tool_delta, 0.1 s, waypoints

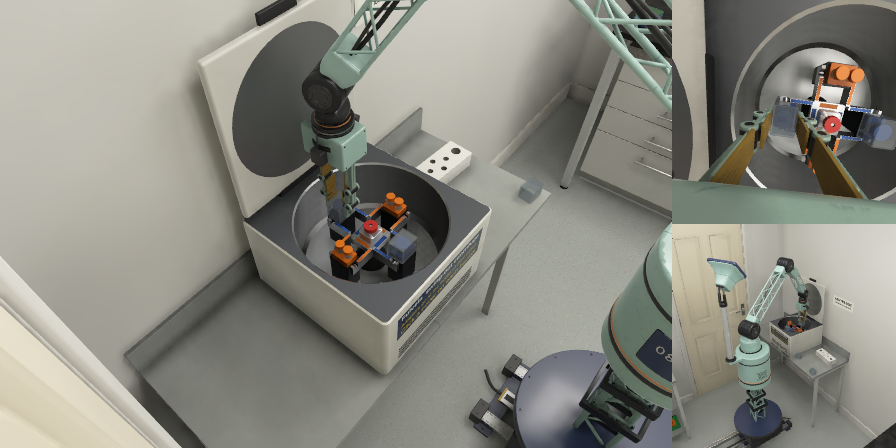R -50 931 848, 0 100 0, 74 0 -67, 43. Base. Camera 1167, -5 77 64, 100 6 0

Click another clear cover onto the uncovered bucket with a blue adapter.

R500500498500500501491 B500500500
